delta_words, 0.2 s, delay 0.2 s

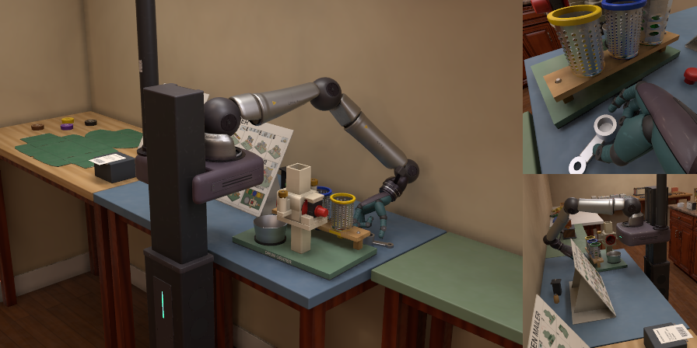R 317 852 1942, -6 77 -64, -100 0 10, 36, tips 15 12 125, 15 82 126, 7 44 74, -10 40 66, -21 39 59. Base. Camera 1759, 0 32 95, 100 0 0

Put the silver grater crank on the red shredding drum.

R down 5 near 2t500500500i500500500m500500500r500500500l500500499 B500500500
